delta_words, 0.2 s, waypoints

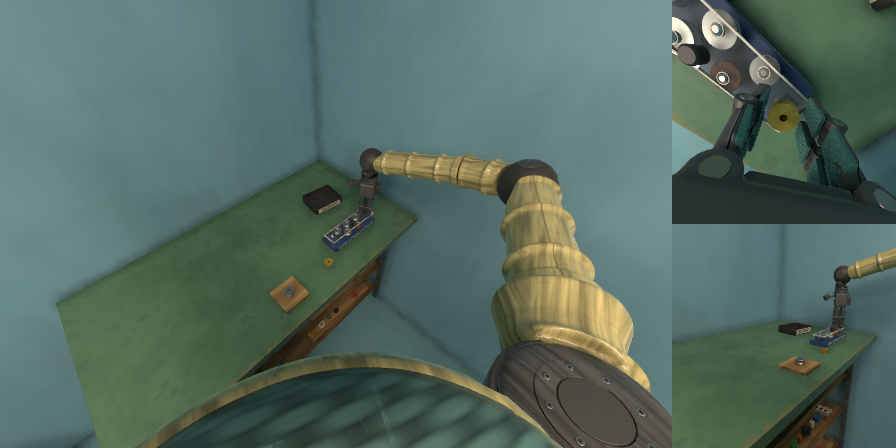R 127 770 817, 0 100 0, 32 0 95, 42. Base. Camera 844, 0 73 68, 100 0 0

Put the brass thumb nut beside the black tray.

R right 0 cw 26 B500500500
